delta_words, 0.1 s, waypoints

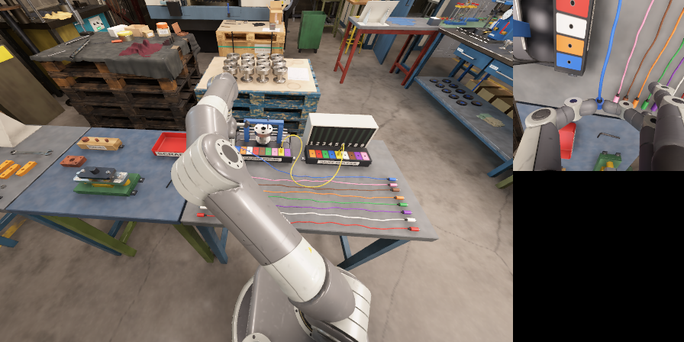R -144 561 585, -12 99 -1, 10 0 -100, 7, tips 0 -14 158, 30 94 176, 0 16 161, -30 94 176. Base. Camera 676, 0 77 63, 100 0 0

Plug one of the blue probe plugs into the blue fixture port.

R right 10 up 7 away 15 tipaway 5 ccw 5 tipright 16 close 7t500523483i500501500m500464472r500501500 B500500500
